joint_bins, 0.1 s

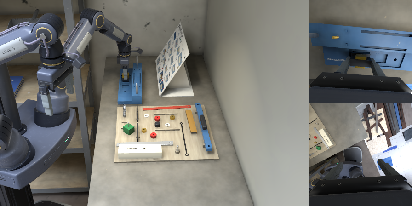R joints -19 8 3 64 -21 115 14, 380 -229 520, 0 0 -100, 0 -100 0, 110. L joints 71 39 -8 70 1 51 -57, 184 721 54, 0 0 -100, 35 -94 0, 60. Torso joints 592. Base. Camera 934 -1013 1138, -26 78 -56, 95 32 0

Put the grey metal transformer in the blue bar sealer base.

128 128 128 128 128 128 128 255 128 129 128 129 128 127 128 118 128 128 128 128
